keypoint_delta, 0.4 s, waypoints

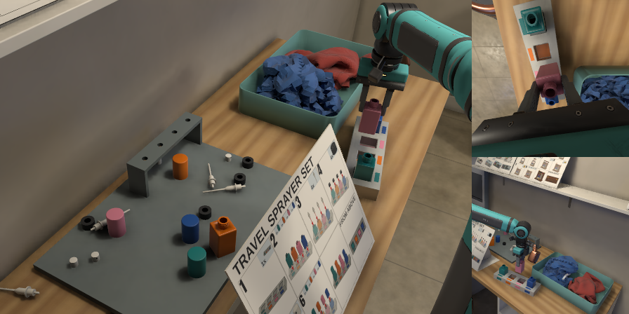R 371 663 1026, -1 100 0, -96 -1 27, 42. Base. Camera 824, 3 63 78, 100 -5 0

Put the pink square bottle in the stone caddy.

R521542521496500501509501501 B500500500
